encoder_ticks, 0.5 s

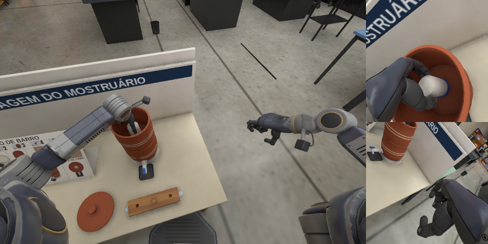R joints 91 74 -98 104 99 -54 -41, 414 -298 362, 2 7 -100, 69 72 7, 29, tips 16 16 107, 16 78 108, 6 43 74, -10 40 66, -21 39 60. L joints 52 55 -88 93 30 -84 71, 513 240 288, -15 -9 -99, -85 -50 17, 49, tips 15 -11 124, 24 -76 126, 6 -75 125, -10 -40 66, -22 -39 60. Torso joints 775. Base. Head 0 54. Camera 107 -1 886, 58 0 -81, 0 -100 0
3085,2889,931,3232,3178,1437,1581,29,16,16,107,16,78,108,6,43,74,-10,40,66,-21,39,60,2639,2677,1047,3106,2387,1093,2851,49,15,-11,124,24,-76,126,6,-75,125,-10,-40,66,-22,-39,60,775,0,0,2048,2048,2663

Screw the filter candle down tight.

3084,2890,932,3231,3179,1436,1582,29,16,16,107,17,78,108,6,43,74,-10,40,66,-21,40,59,2721,2788,965,3049,2759,1393,2104,31,17,-47,116,22,-58,121,6,-58,120,-10,-40,61,-20,-40,55,774,0,0,2048,2048,2663
